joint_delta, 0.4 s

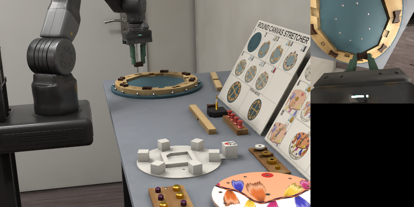R joints -57 37 90 0 53 -54, 377 362 92, 0 0 -100, -94 -35 0, 31. Torso joints 487. Base. Camera 161 -1666 488, 13 95 -27, 99 -15 -5

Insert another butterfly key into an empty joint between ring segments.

R472553441499504510469 B500500500
